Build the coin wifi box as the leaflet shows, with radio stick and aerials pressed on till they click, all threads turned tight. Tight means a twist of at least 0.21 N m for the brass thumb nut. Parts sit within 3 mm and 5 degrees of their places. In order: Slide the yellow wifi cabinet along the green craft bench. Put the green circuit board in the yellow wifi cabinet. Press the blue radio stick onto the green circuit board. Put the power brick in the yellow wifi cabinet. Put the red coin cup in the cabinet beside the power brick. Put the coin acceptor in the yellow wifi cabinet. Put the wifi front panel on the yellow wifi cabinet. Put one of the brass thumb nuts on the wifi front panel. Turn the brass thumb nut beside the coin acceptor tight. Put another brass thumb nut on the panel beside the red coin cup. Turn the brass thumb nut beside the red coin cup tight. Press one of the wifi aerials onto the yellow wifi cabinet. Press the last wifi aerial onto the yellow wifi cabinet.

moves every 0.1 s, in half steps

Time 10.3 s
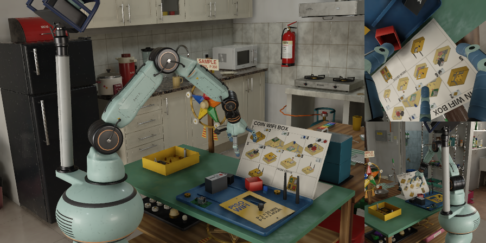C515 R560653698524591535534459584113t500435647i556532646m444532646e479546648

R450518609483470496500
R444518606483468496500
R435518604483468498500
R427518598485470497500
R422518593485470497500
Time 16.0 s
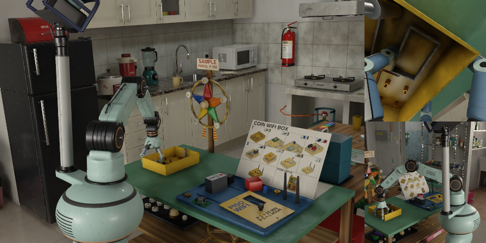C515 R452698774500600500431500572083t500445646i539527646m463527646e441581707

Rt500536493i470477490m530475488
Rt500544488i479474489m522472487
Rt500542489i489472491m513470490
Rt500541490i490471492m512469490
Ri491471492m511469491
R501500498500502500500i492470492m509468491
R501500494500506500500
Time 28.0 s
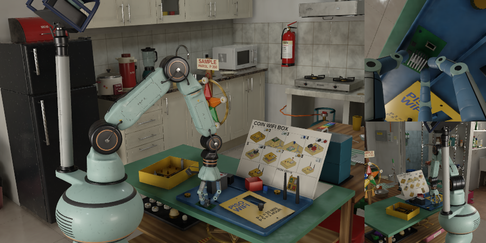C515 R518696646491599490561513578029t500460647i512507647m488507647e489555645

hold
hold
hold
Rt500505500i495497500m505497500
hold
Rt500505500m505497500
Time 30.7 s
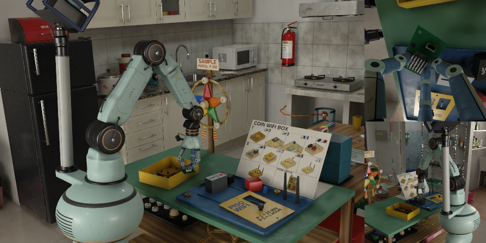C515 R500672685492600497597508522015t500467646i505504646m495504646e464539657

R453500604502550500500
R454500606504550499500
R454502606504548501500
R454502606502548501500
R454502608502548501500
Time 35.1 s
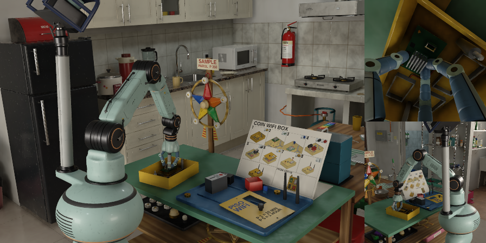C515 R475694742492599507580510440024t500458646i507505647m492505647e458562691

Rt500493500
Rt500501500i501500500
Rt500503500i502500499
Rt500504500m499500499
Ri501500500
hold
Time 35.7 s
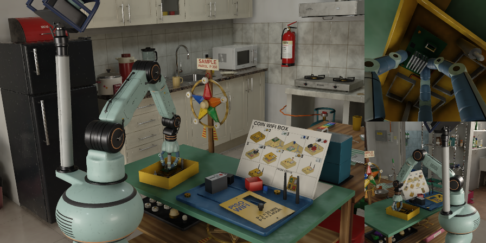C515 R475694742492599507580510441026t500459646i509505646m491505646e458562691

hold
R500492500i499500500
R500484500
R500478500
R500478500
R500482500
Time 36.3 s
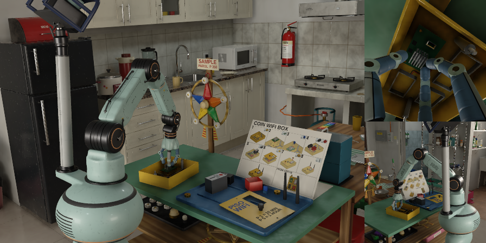C515 R475690742492599507580510440025t500459646i509505646m491505646e457559689

R500486500
hold
hold
hold
R515492492506500499500
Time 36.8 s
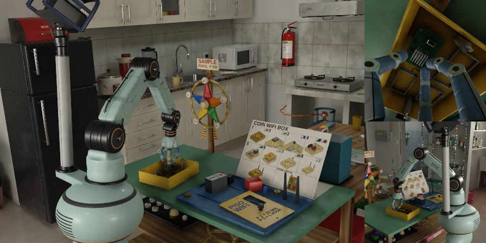C515 R475688742492599507580510441025t500459646i509505646m491505646e456558689

R531486482512498499500
R543478475516496498500
R552476469522494497500
R558472467528492497500
R561472464530492497500
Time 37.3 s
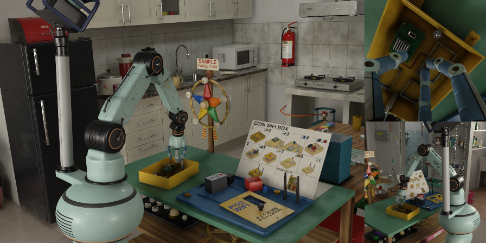C515 R487682736494597524582519447025t500459646i509505646m491505646e462551678

R563472462530492495500
R563470464531492492500
R563470464531492492500
R563470464531492492500
R562472466529492493500
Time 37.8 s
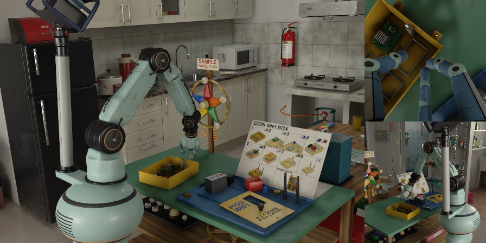C515 R504674726496587550587527459025t500459646i509505646m491505646e470547665

R555476472523494494500
R544482477517496496500
R529486485511498495500
R515492492
hold
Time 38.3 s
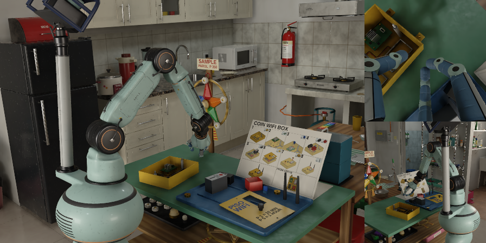C515 R514669721498579561589529466025t500459646i509505646m491505646e475547658

hold
hold
B500499500
B500494500
B499488500
B499482500
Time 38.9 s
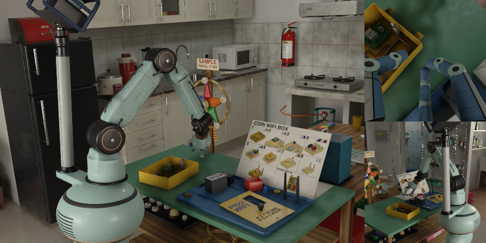C515 R515669720498579561589529466025t500459646i509505646m491505646e477547656

B499477500
B498472500
B498469500
R501500498 B498467500
B498465500
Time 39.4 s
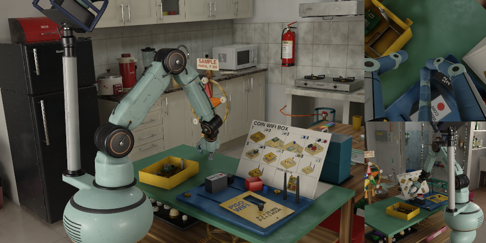C515 R526669708498579561589529466025t500459646i509505646m491505646e487547645

B498464500
B498465500
B498468500
B498471500
B499475500
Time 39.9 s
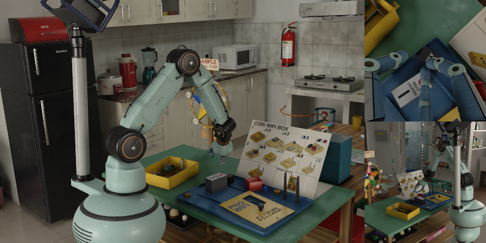C515 R538669694498579561589529466025t500459646i509505646m491505646e499547631

B499479500
B499485500
B499491500
hold
hold
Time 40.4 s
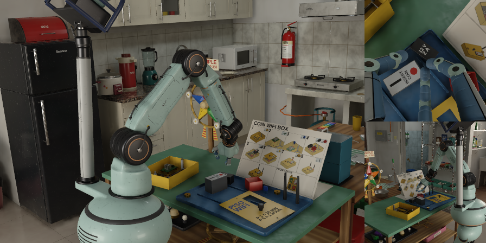C515 R543669689498579561589529466025t500459646i509505646m491505646e503547626

hold
hold
hold
R518504489496498499500t500506500i512506500m489507500
R538510478491496498500t500511500
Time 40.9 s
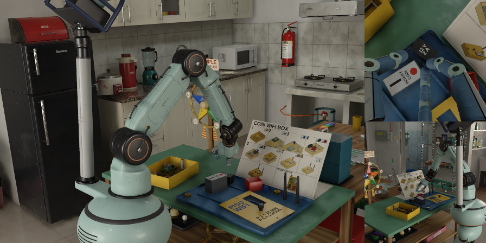C515 R544669688498580560590528466027t500460646i510506646m489506646e504547626

R558516467494496493500t500511500
R573520460502496489500t500511501m495503501
R583522453508494484500t500499500i499500499m501499500
R590524447507494480500t500504498i491495496m509495496
R581522453488494484500t500503499i498499499m502499499
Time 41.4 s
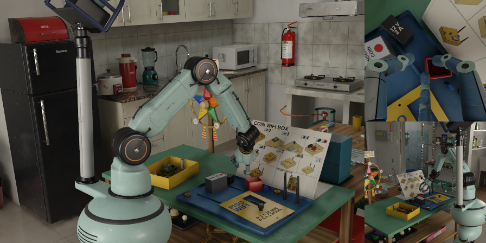C515 R564675677504579561594518471030t500471646i518510645m483510646e515555620

R568518465465494492500t500511498i492496497m507496497
R550512477452496499500t500515496i488493494m512493494
R537510485447496503500t500501501i505503502m494503502
R534512488447496503500m491505504
R532514488450498504500
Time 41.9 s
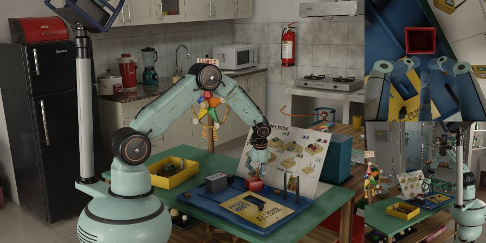C515 R577679669502596526596506472021t500479645i515508644m485509645e518561625

R528516489457500502500
R522520490466498502500
R515524494480498501500
R506522499489498498500
R502514500496500499500
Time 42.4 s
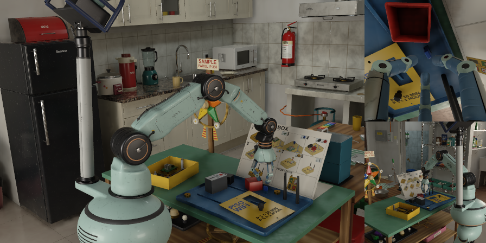C515 R583685666500600501596500473030t500477646i520511646m480511647e521572631

hold
R500500500
hold
hold
Rt500506500m505497500
Rt500507501m505497501
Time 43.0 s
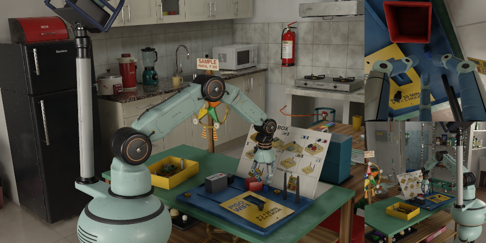C515 R583685666500600500596500472027t500480646i520511646m482510647e521572632

Rt500507501
Rt500505500m505497500
hold
Rm503498499
Rt500501500
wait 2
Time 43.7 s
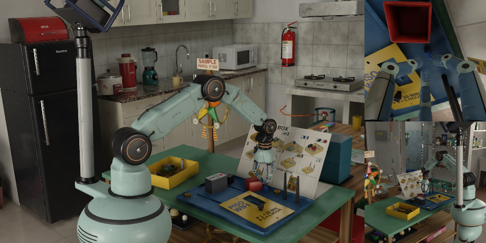C515 R583685666500600500596500472017t500486647i520511646m488507647e521572632

R500508500500502500500
R499518502500504500500
R499526502500504500500
R500530502500504500500
R500530500
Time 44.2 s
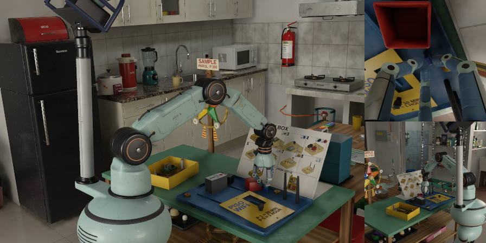C515 R583691666500600500595500469017t500486647i520511646m488507647e522576633

R500524500
R500516500
R500512500
hold
hold
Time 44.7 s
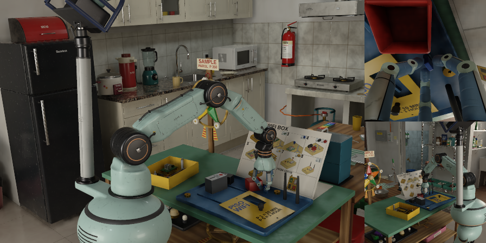C515 R583695666500600500595500469017t500486647i520511646m488507647e523578633

hold
Rt500505500i497498501m505497500
hold
Rt500506500i496498500m505497500
Rt500506500i495497500m505497500
Ri495497500m504498500
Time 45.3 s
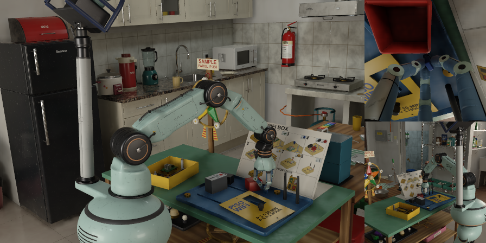C515 R583695666500600500595500469007t500493648i516509647m493504648e523578633

Rt500507496i491495495m509495494
Rt500518487i476486484m523486481
Rt500528477i465480469m534480464
Rt500530476i464479467m536479462
Ri464479467
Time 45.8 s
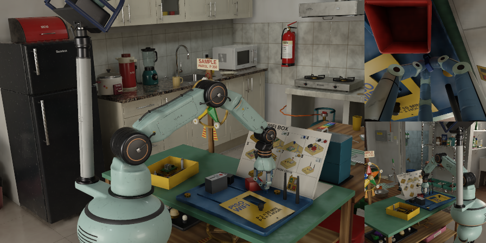C515 R583695666500600500595500469002t500495645i514508645m495503646e523578633

Ri464479468
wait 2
R500476500
R498452500
R488430509500498500500
R472420521
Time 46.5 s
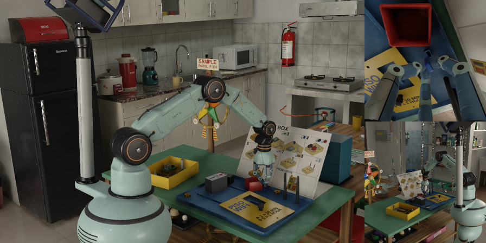C515 R582685667500600500595500470002t500495645i514508645m495503646e520572632

R448424541500498500500
R426436559500496502500
R414456568499496502500
R408470572498496500500
R403482575500494500500
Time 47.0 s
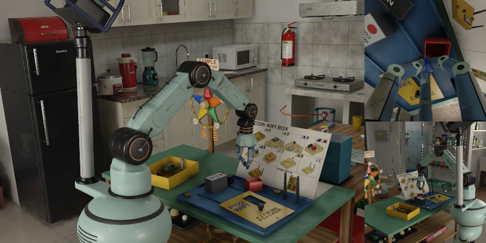C515 R562670682500600500596500473002t500495645i514508645m495503646e507558638

R403488575
R403494575500496502500
R405498575500494502500
R404498577500494502500
R403500575500496502500
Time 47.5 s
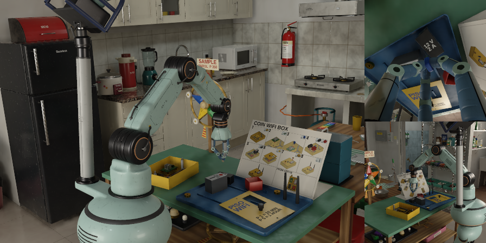C515 R536669703500600500597500478002t500495645i514508645m495503646e494555647

R403500575500496502500
R405500575500494500500
R405500575500494500500
R405502575500496502500
R405504575500496502500
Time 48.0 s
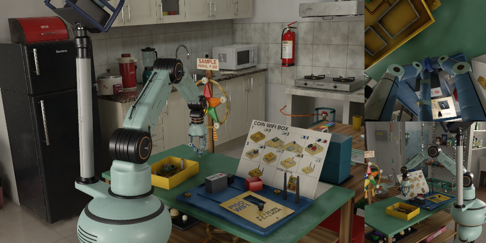C515 R510669723500600499598500482002t500495645i514508645m495503646e481558658

R403508575502496501500
R405514573502496500500
R406522572500496500500
R417532566500496502500
R431542556502496501500
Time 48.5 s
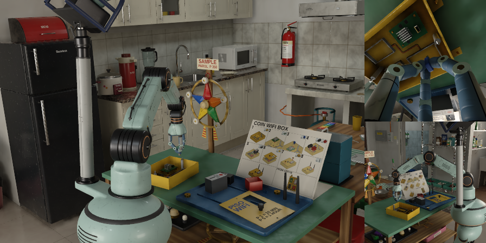C515 R485674743500600499599500486002t500495645i514508645m495503646e469569669

R452548539
R469550524500498500500
R484542512500498500500
R493530504
R498514500
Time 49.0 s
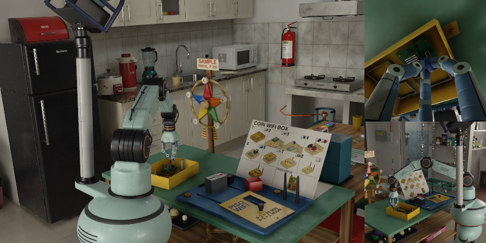C515 R477685749500600499599500488002t500495645i514508645m495503646e466579675

hold
hold
R502500500
R502504500
R501510498500498500500
R501512498
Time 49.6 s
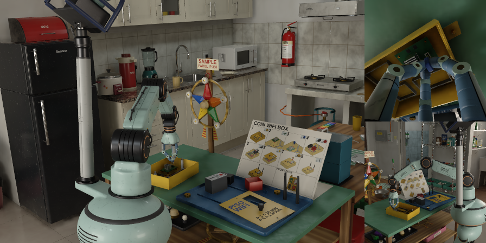C515 R477687749500600500599500488002t500495645i514508645m495503646e466580675

R500510500
R500506500
R500506500
R500506500
R500506500
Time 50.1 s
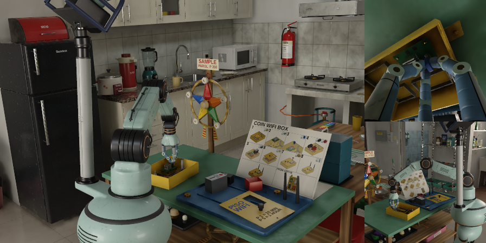C515 R477688749500600500599500488002t500495645i514508645m495503646e466581676

R500506500
R500508500
R500510500
hold
R500500500
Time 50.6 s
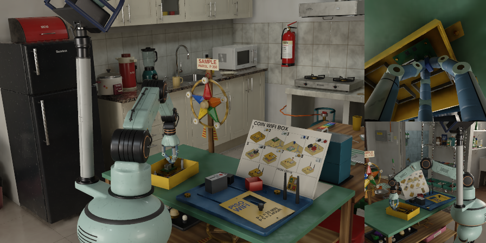C515 R477689749500600500599500488002t500495645i514508645m495503646e466581676

hold
hold
hold
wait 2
R500508500
R500516500
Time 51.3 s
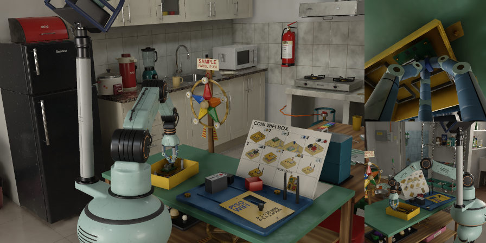C515 R477689749500600500599500488002t500495645i514508645m495503646e466581676

R500520500
R500522500
R500524500
R500526500
hold
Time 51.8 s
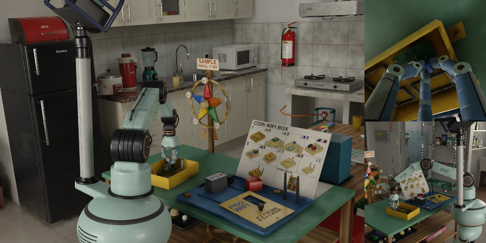C515 R477691749500600500599500488001t500495645i514508645m495503646e466583676

hold
R500510500i465479469
R500504500
R500500500
R502498500
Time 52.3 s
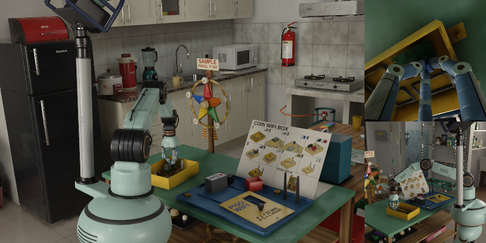C515 R477691749500600500599500488002t500495645i514508645m495503646e466583676

hold
R500498500
hold
hold
Rt500511493i479487485m521487483
Rt500495502i509505499m496502501
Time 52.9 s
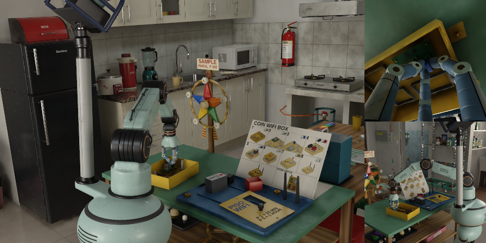C515 R477691749500600500599500488003t500494645i514508645m495503646e466582676

Ri508505498
Rt500497501i508506498
Ri507505500
Rt500498500i507505503
Rt500498500i505504504
Rt500497501i501501504
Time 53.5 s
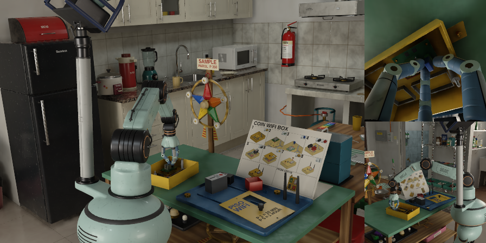C515 R477691749500600500599500488013t500490646i520512644m491505647e466582676

Ri498499503
Rt500497502i498499503
Rt500499501
Rt500500501i500499500m501500500
R500500500t500502500i501500499
R500492500t500503499i501500498m502500500
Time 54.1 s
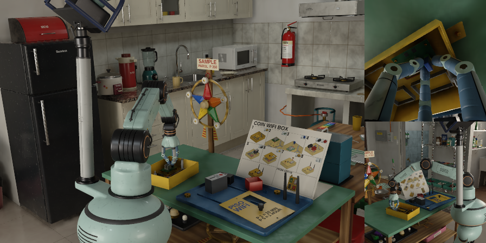C515 R477691749500600500599500488012t500489648i518511647m491505647e466582676

R500486500t500504498
R500478500t500504497m501500500
R500478500t500501498m500500499
R500482500t500499499m499500500
R500486500t500498501
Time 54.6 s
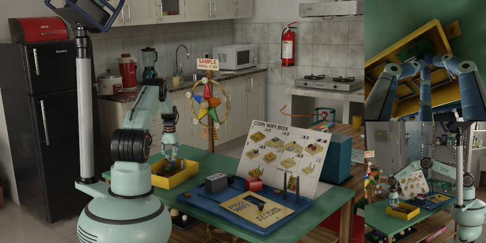C515 R477686749500600500599500488010t500492645i519511646m492505646e466579675

Ri501500500
Rt500499501i501500501
hold
R500500500i500500501
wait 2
R505482495502488501500t500484500i502501500m487508500
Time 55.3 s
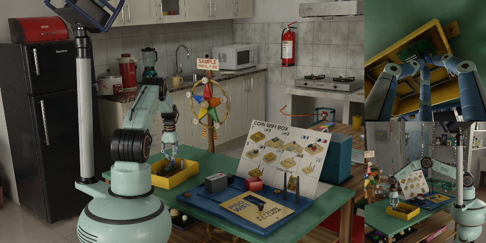C515 R477685749500600500599500489013t500490646i520511647m491505647e466579675

R514464490505476503500t500472500i512507500m476514500
R530458478509468504500t500468500i519511500m471516500
R541464467514460507500t500478500m479512500
R552472459522454507500
R557480457531452507500
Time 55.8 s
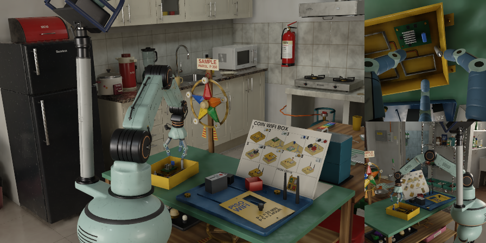C515 R487675741493599514597504525072t500455647i538522647m462522647e472565666

R557488455536452504500
R556492458536450497500
R556496458533450490500
R557498457527448483500
R557500457520446479500
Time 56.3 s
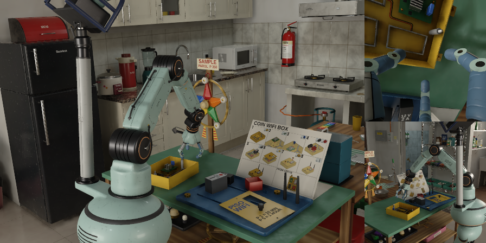C515 R502673730488592537574484565074t500455647i539522647m461522647e483554654

R557500457512446474500
R557500455508446473500
R557500457505446472500
R556500458498446474500
R554500460488446474500
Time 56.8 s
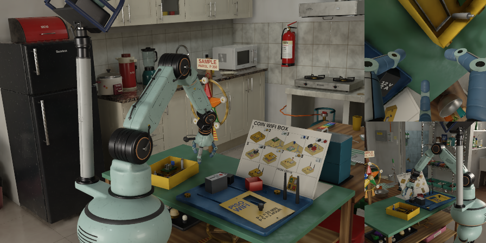C515 R518673718491593535528469591074t500455647i539522647m461522647e489552647

R553500462476448479500
R551502465469452483500
R553504464464452488500
R555506464463452493500
R553510464467456498500
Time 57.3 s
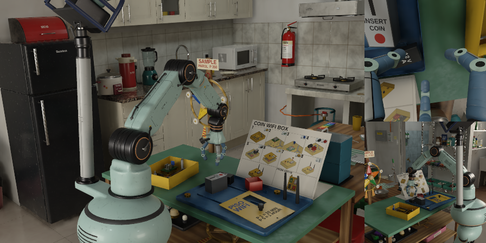C515 R532674708493600503480496598074t500455647i539522647m461522647e495558650

R549514465471460501500
R540522472482464502500
R528528479490472502500
R516530488495482503500
R507526496498490500500
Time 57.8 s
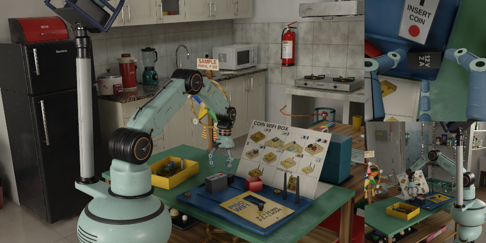C515 R541681701491599488455507589074t500455647i539522647m461522647e501569653

R502514500500496500500
hold
R500500500
hold
hold
R500510500500500498500
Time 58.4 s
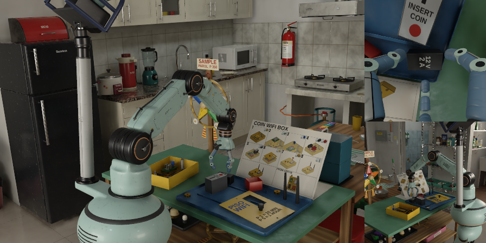C515 R541682701492599489455507589074t500455647i539522647m461522647e501570653

R500522500
R500532500
R500538500498502499500
R500536500
R500530500
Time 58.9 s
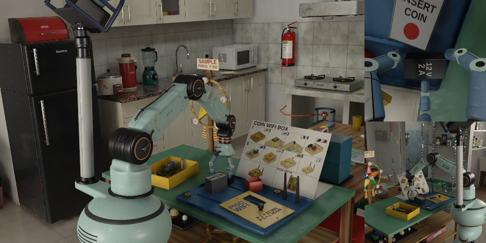C515 R541691701493599487455508589074t500455647i539522647m461522647e502575656

R500522500
R500514500
hold
hold
hold
Rt500505500i495498500m505497500
